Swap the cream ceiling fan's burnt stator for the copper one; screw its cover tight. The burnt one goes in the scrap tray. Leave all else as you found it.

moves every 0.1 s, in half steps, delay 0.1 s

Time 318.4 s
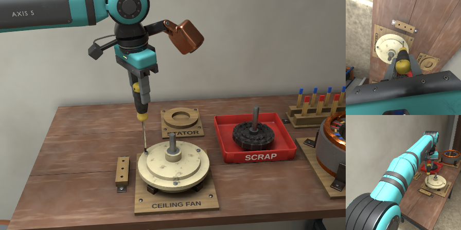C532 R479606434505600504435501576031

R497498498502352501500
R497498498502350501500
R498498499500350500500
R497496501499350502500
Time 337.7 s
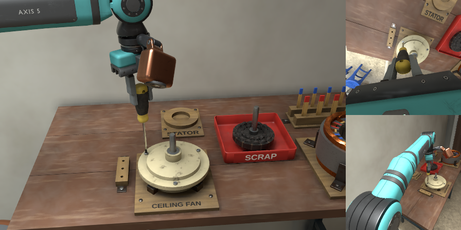C532 R479607434504600494580500560031

hold
hold
hold
hold
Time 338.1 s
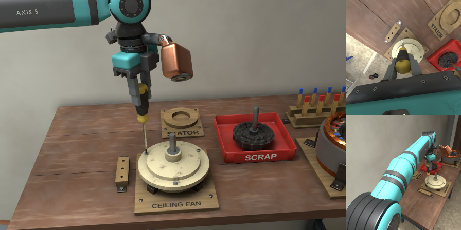C532 R479607434506600496553501584031

R496500500500514500500
R496502500501530498500
R496502500501544498500
R498502499500550500500
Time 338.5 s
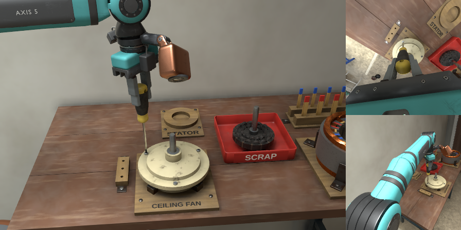C532 R479607434506600495560500580031

R498502499502550501500
R498502499502552501500
R497502501500554500500
R497502501500554500500
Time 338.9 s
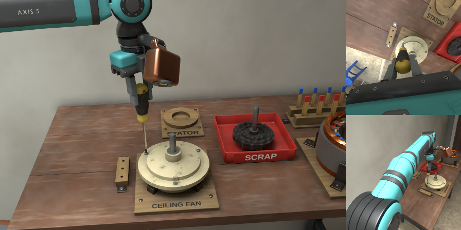C532 R479607434504600494578500562031

R498498499500496500500
hold
hold
hold
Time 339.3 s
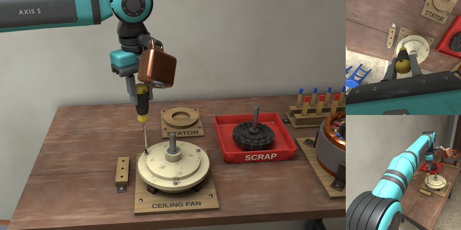C532 R479607434504600494581500559031

hold
R497492501500500500508
R498486499
R497472498
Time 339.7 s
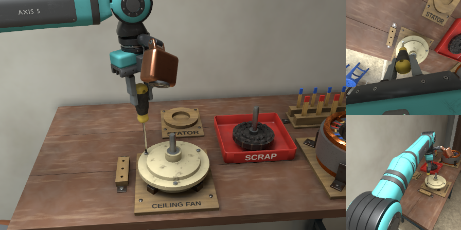C532 R479607434504600494579500561031

R497460498500498500508
R494462498499490497500
R493474500499476497500
R486484503498450496500
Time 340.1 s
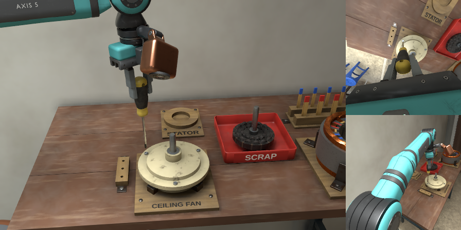C532 R479602434505600494578500563032

R478488508496422495500
R468490520494392491500
R458492532490372489500
R446494546486358489500
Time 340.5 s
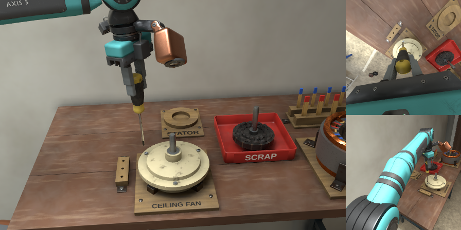C532 R476601436510599495545500589032

R440496556483350486500
R435500568480350487500
R432504575475350487500
R430508583471352486500
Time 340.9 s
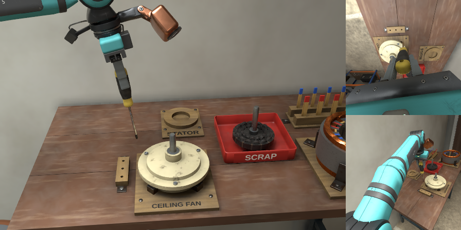C532 R467601445520598497468510594032

R427512588466350486500
R426516593464352486500
R427520595460354484500
R426526600456354484500
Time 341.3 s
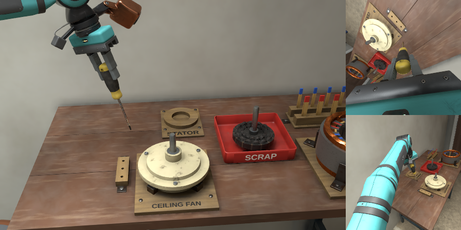C532 R456603458530595499412528539032

R427530603451354483500
R428534604447356483500
R430540602445360481500
R433546604441362481500
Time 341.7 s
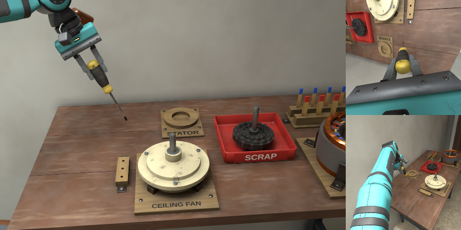C532 R445608474540592501417536458032

R437554602439364480500
R441564595440372483500
R444574583444384488500
R441584562455408500500
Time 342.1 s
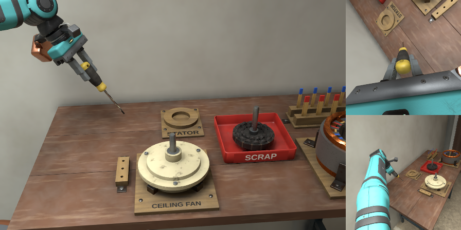C532 R436617489548588504473519406032

R436590540466432512500
R428592520479460529500
R423592505487478542500
R424594496493492552508
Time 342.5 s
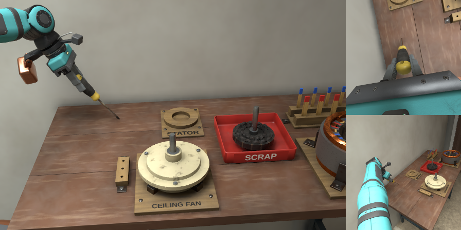C532 R426631496541591504509501400032

R429596492495498556500
R439592494495500552500
R449588494495500544500
R462578497496502533500
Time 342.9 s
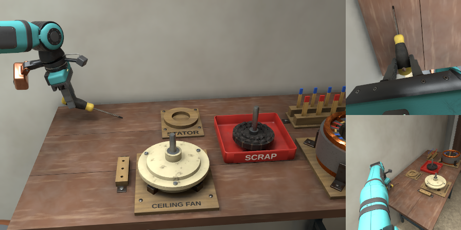C532 R415646495515599502511500401032

R472566496496502524500
R481548497499502516500
R488532497
R492516497
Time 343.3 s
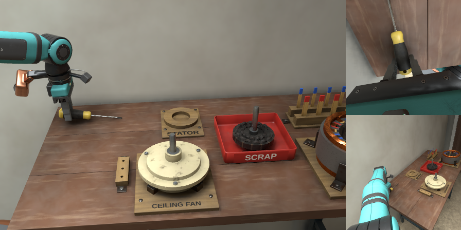C532 R411657495502600500511500401032

hold
R497500498499500502500
hold
hold
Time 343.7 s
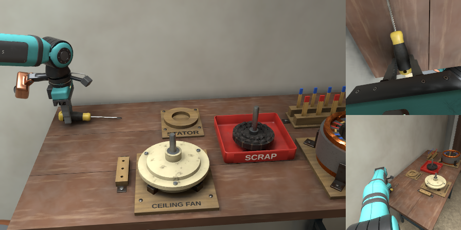C532 R411658494501600500511500401032

hold
R498500499
R498504499
R497508501
R497512501
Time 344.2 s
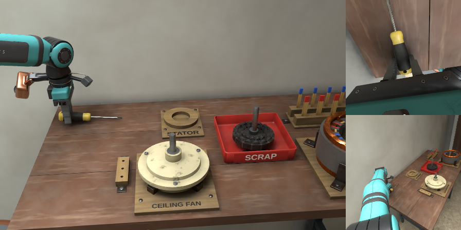C532 R411659494500600499511499401032

R497512501
R498512499
R498512499
R498496499
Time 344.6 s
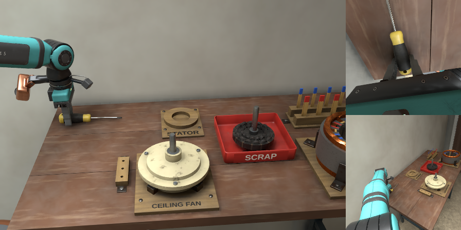C532 R411661495500600499511499401032

hold
R498494499
hold
hold
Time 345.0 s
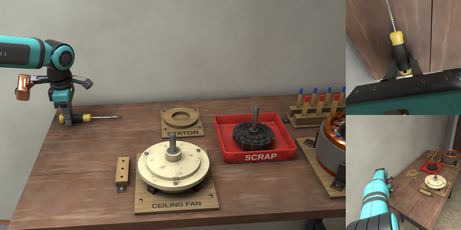C532 R411661495500600499511499401032

hold
R498496499501500498514
hold
hold
